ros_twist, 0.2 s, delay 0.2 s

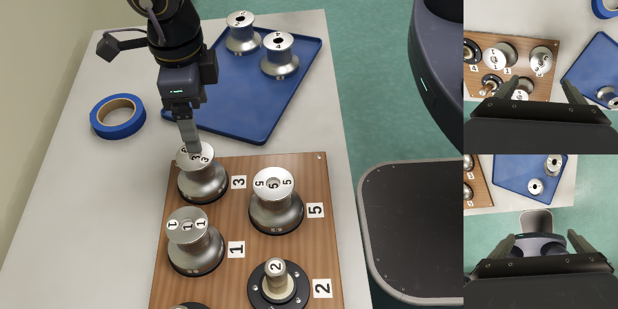R 331 -83 335, 0 0 -100, 0 -100 0, 110. L 567 250 158, 0 0 -100, 0 -100 0, 92. Camera 431 733 636, 13 -65 -75, -99 -4 -13

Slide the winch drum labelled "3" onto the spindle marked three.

right_twist: {linear: {x: 0.000, y: 0.000, z: 0.000}, angular: {x: 0.00, y: 0.00, z: 0.00}}
right_gripper: {position: 0.110}
left_twist: {linear: {x: -0.017, y: -0.004, z: 0.026}, angular: {x: 0.00, y: 0.00, z: 0.00}}
left_gripper: {position: 0.092}
